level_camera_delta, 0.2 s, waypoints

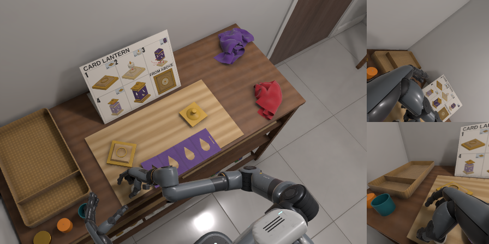R -132 1335 373, -47 76 -44, -59 9 80, 37, tips 17 10 124, 27 83 125, 6 44 75, -13 41 70. L -159 1068 248, 37 2 93, 90 -25 -35, 96, tips 17 13 122, 29 -106 124, 6 -107 125, -18 -107 121. Camera 2239, 7 89 46, 100 -8 0

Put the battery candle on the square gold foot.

R524482514500490500501t500499500i500500500m500500500r500500498 L501500500500500500500
